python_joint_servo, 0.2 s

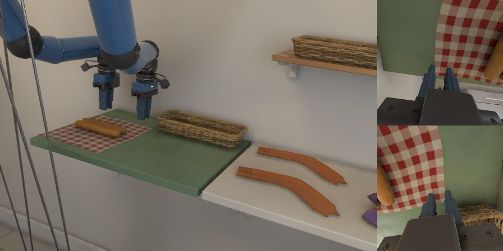R joints -20 31 59 0 -89 -70, 583 -29 826, 1 0 -100, 100 1 1, 20. L joints -9 25 68 0 -93 -80, 580 135 826, 0 0 -100, -100 -1 0, 20. Torso joints 717. Base. Camera -545 -754 1234, 86 41 -31, 46 -88 10
right.servo_j([-0.355, 0.538, 1.025, 0.002, -1.555, -1.222])
right.gripper.move(0.020)
left.servo_j([-0.161, 0.442, 1.184, -0.002, -1.628, -1.395])
left.gripper.move(0.020)
torso.move(0.717)
base.move(0.000, 0.000, 0.000)

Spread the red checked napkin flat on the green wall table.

right.servo_j([-0.355, 0.537, 1.026, 0.002, -1.555, -1.222])
left.servo_j([-0.161, 0.440, 1.187, -0.002, -1.629, -1.396])
